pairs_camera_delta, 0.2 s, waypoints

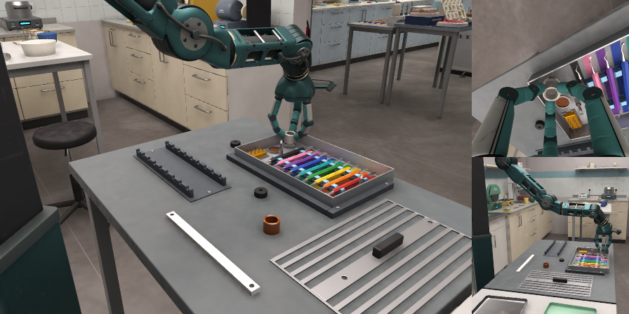R 140 -64 999, -3 89 46, -37 42 -83, 25, tips 0 -19 152, 18 11 152, -19 11 152. Base. Camera 402, -2 -91 -42

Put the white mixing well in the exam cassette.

position x=+0 y=+6 z=+3 grip=-15 thumb thumb_x=+0 thumb_y=+4 thumb_z=-2 index index_x=-4 index_y=-3 index_z=-2 middle middle_x=+5 middle_y=-3 middle_z=-2 | base forward=+0 left=+0 turn_left=+0.0
